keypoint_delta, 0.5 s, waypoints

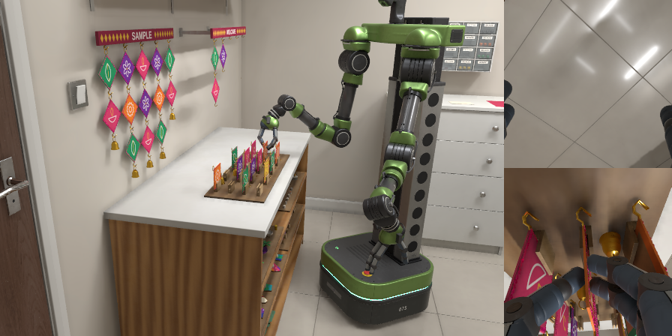R 77 577 2015, -12 87 -48, 97 0 -24, 0, tips 0 -9 146, 12 7 147, -12 7 147. L 472 789 1308, 0 100 0, 93 0 38, 126, tips 0 75 145, 12 -74 147, -12 -74 147. Base. Camera 1423, 0 32 95, 100 -1 0

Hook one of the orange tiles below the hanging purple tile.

R499402500501501500501501500t500511494i500492496m500491495 L500500500500500500500500500 B500500500
